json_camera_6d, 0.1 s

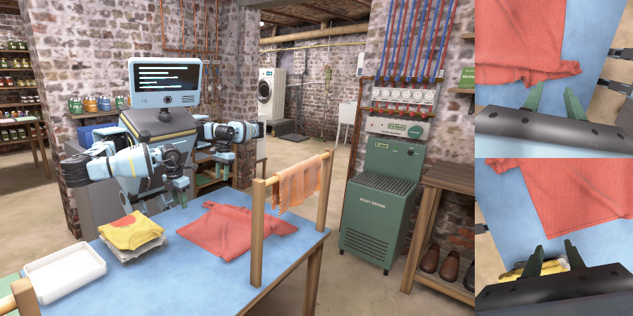R -225 180 1084, 9 92 37, 74 19 -65, 41. L -74 88 1292, -8 98 18, -72 -18 67, 41. Base. Camera 1478, 1 -95 -32
{"right": {"position": [-0.225, 0.180, 1.084], "rotation": [0.665, -0.338, 0.666, 0.741, 0.185, -0.645], "gripper": 0.041}, "left": {"position": [-0.074, 0.088, 1.292], "rotation": [-0.686, 0.079, -0.724, -0.724, -0.182, 0.666], "gripper": 0.041}, "base": [0.000, 0.000, 0.000]}

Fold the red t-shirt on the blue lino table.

{"right": {"position": [-0.239, 0.176, 1.096], "rotation": [0.666, -0.359, 0.654, 0.741, 0.211, -0.638], "gripper": 0.041}, "left": {"position": [-0.101, 0.085, 1.303], "rotation": [-0.685, 0.053, -0.726, -0.718, -0.215, 0.662], "gripper": 0.041}, "base": [0.000, 0.000, 0.000]}
